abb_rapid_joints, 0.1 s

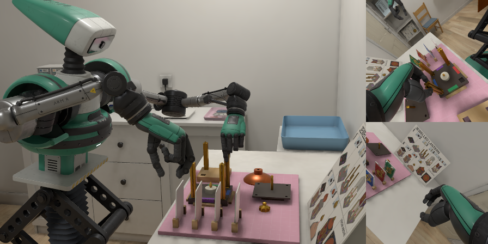R joints 76 95 -51 122 92 -68 14, 441 -345 264, 0 0 -100, 97 26 0, 24, tips 15 27 124, 23 66 125, 6 66 125, -10 40 66, -22 39 60. L joints 64 46 -49 94 100 -83 -51, 488 139 137, -4 -3 -100, 2 100 -3, 3, tips 15 -34 124, 15 -60 125, 6 -45 63, -10 -42 56, -22 -42 51. Torso joints 241. Base. Camera 700 -1192 585, -25 94 -24, 97 25 -4
T_ROB_R: MoveAbsJ [75.6,94.9,-51.2,121.7,92.1,-67.8,14.4], vmax, fine, tool0;
T_ROB_R: g_MoveTo 23.7;
T_ROB_R: Set_thumb [15.1,27.3,124.3];
T_ROB_R: Set_index [23.4,66.1,124.9];
T_ROB_R: Set_middle [6.0,65.9,125.4];
T_ROB_R: Set_ring [-10.0,39.8,66.5];
T_ROB_R: Set_little [-21.5,39.4,60.0];
T_ROB_L: MoveAbsJ [63.7,46.0,-49.5,93.7,99.6,-83.3,-51.2], vmax, fine, tool0;
T_ROB_L: g_MoveTo 3.3;
T_ROB_L: Set_thumb [15.1,-34.1,124.2];
T_ROB_L: Set_index [15.5,-60.2,125.5];
T_ROB_L: Set_middle [6.4,-44.6,62.6];
T_ROB_L: Set_ring [-9.8,-42.5,56.0];
T_ROB_L: Set_little [-21.9,-41.7,51.1];
Set_torso [241.1];
Set_base [0.0,0.0,0.0];

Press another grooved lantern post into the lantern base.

T_ROB_R: g_MoveTo 24.2;
T_ROB_R: Set_thumb [15.1,27.4,124.3];
T_ROB_R: Set_index [23.9,66.6,124.7];
T_ROB_R: Set_middle [6.0,66.1,125.5];
T_ROB_R: Set_ring [-10.0,39.8,66.6];
T_ROB_R: Set_little [-21.3,39.4,60.1];
T_ROB_L: MoveAbsJ [63.7,46.0,-49.4,93.6,99.7,-83.3,-51.2], vmax, fine, tool0;
T_ROB_L: g_MoveTo 0.0;
T_ROB_L: Set_thumb [17.1,-46.1,120.2];
T_ROB_L: Set_index [17.5,-47.2,121.5];
T_ROB_L: Set_middle [6.3,-44.7,63.0];
T_ROB_L: Set_ring [-9.9,-42.2,55.9];
T_ROB_L: Set_little [-21.6,-41.7,51.1];
Set_base [-0.2,0.0,0.0];
